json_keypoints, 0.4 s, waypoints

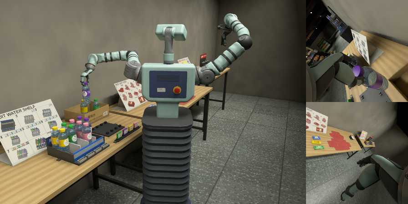R 382 -409 612, 0 0 -100, 100 0 0, 81, tips 13 -10 103, 18 89 104, 3 90 105. L 197 613 329, 0 1 -100, 91 -41 0, 20, tips 13 -21 104, 18 -56 105, 3 -52 106. Base. Camera -1565 -8 759, 95 6 -30, 7 -100 0
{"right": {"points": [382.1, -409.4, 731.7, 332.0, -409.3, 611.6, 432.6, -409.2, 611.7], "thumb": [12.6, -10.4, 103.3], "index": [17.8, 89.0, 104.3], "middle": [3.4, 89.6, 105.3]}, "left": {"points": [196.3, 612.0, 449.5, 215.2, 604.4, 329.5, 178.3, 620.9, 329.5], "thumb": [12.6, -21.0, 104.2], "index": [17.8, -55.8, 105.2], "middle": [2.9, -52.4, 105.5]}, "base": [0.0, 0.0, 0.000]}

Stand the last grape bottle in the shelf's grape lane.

{"right": {"points": [382.0, -409.7, 731.6, 331.9, -409.6, 611.5, 432.5, -409.5, 611.7], "thumb": [12.6, -10.3, 103.3]}, "left": {"points": [55.4, 545.0, 449.9, 67.9, 545.8, 329.9, 42.5, 544.9, 329.9], "thumb": [12.8, -26.4, 102.8], "index": [17.6, -52.1, 104.3], "middle": [3.2, -49.5, 104.5]}, "base": [0.1, 0.0, 0.000]}
